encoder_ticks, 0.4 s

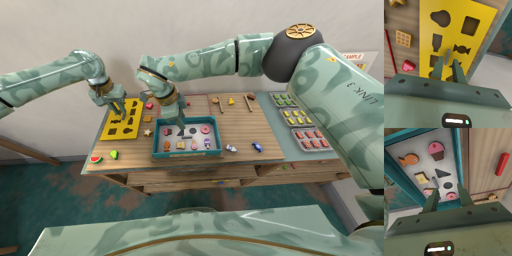R joints 105 -2 -105 82 -121 112 -43, 458 12 96, 0 -28 -96, 100 -2 0, 44. L joints 91 45 -89 85 116 -101 71, 556 282 64, 0 0 -100, 0 100 0, 22. Torso joints 284. Base. Camera 160 -5 487, 56 -4 -83, -7 -100 0
3241,2027,852,2979,671,3320,1558,44,3080,2563,1033,3014,3364,894,2858,22,284,0,0,2048

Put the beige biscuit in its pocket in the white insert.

3216,2192,877,2920,681,3230,1411,44,3079,2563,1033,3013,3364,894,2857,22,285,0,0,2048
